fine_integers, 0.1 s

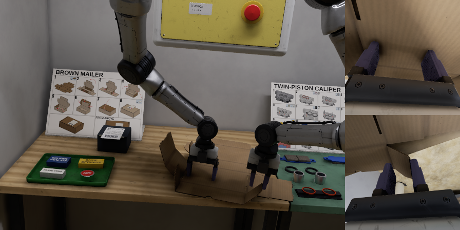R 189 -165 67, 0 8 -100, -10 -99 -8, 30. L 292 25 17, -13 1 -99, -10 -99 0, 80. Base. Camera -938 -27 664, 93 13 -33, 16 -99 6
18879,-16526,6709,-30605,1574,83,3050,29162,2519,1703,-31234,1601,2101,7994,0,0,0

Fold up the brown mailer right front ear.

19347,-12297,8303,-30086,1410,-15,2970,29124,2614,842,-31238,1580,2224,8004,-1,-14,1
